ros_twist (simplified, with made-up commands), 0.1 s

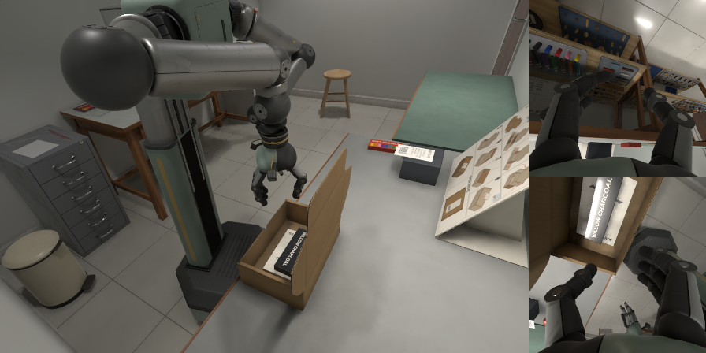R 372 -305 935, 1 1 -100, -98 -20 -1, 61, tips 0 -41 145, 23 38 147, 0 38 147, -23 39 147. L 279 135 737, 41 1 -91, 0 100 1, 99, tips 0 49 145, 23 -19 146, 0 -69 146, -23 -47 147. Base. Camera 521 -845 1388, -26 77 -58, 96 26 -9

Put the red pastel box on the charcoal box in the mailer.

right_twist: {linear: {x: 0.012, y: 0.007, z: -0.002}, angular: {x: 0.00, y: 0.00, z: 0.00}}
right_gripper: {position: 0.061}
right_thumb: {thumb_x: 0.000, thumb_y: 0.000, thumb_z: 0.000}
right_index: {index_x: 0.000, index_y: 0.000, index_z: 0.000}
right_middle: {middle_x: 0.000, middle_y: 0.000, middle_z: 0.000}
right_ring: {ring_x: 0.000, ring_y: 0.000, ring_z: 0.000}
left_twist: {linear: {x: 0.010, y: 0.006, z: -0.002}, angular: {x: 0.00, y: 0.00, z: 0.00}}
left_gripper: {position: 0.099}
left_thumb: {thumb_x: 0.000, thumb_y: 0.000, thumb_z: 0.000}
left_index: {index_x: 0.000, index_y: 0.000, index_z: 0.000}
left_middle: {middle_x: 0.000, middle_y: 0.000, middle_z: 0.000}
left_ring: {ring_x: 0.000, ring_y: 0.000, ring_z: 0.000}
cmd_vel: {linear: {x: 0.130, y: 0.172}, angular: {z: 0.44}}
